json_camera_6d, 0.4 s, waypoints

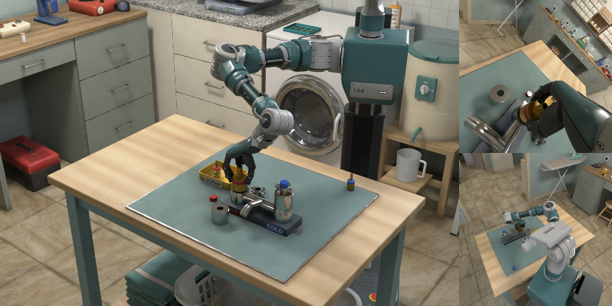R 29 73 1770, 2 88 47, -88 -21 42, 34, tips 14 21 124, 24 70 125, 6 69 125, -10 42 56, -22 42 51. Base. Camera 1001, -1 -88 -47
{"arm": {"position": [0.029, 0.073, 1.770], "rotation": [-0.473, 0.421, -0.774, -0.881, -0.211, 0.424], "gripper": 0.034, "thumb": [0.014, 0.021, 0.124], "index": [0.024, 0.070, 0.125], "middle": [0.006, 0.069, 0.125], "ring": [-0.010, 0.042, 0.056], "little": [-0.022, 0.042, 0.051]}, "base": [0.000, 0.000, 0.000]}

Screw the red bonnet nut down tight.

{"arm": {"position": [0.029, 0.074, 1.769], "rotation": [-0.710, 0.349, -0.611, -0.704, -0.321, 0.634], "gripper": 0.036, "thumb": [0.014, 0.020, 0.124], "index": [0.025, 0.072, 0.125], "middle": [0.006, 0.071, 0.125], "ring": [-0.010, 0.042, 0.056], "little": [-0.021, 0.041, 0.052]}, "base": [0.000, 0.000, 0.000]}
